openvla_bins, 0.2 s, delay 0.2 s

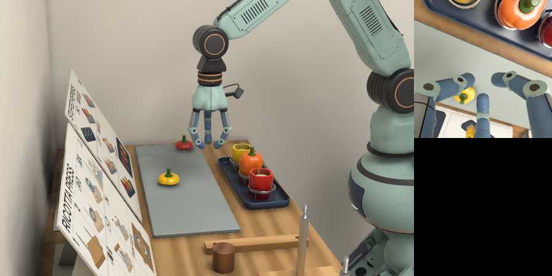R 5 10 1461, -1 95 32, 8 32 -94, 26, tips 0 -21 146, 18 10 147, -18 10 147. Camera 616, 2 -94 -33

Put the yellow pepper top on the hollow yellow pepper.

101 131 127 128 128 128 46 128 128 128 128 128 128 128 128 128
